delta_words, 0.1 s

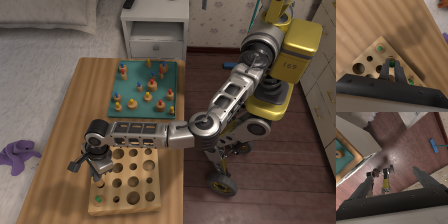R 200 673 1188, 0 100 0, 46 0 89, 110. L -245 787 323, -23 95 -20, -64 0 77, 14. Base. Camera 923, -1 80 60, 100 1 0

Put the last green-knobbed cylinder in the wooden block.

R right 0 L down 2 tipaway 0 close 14 B500500500
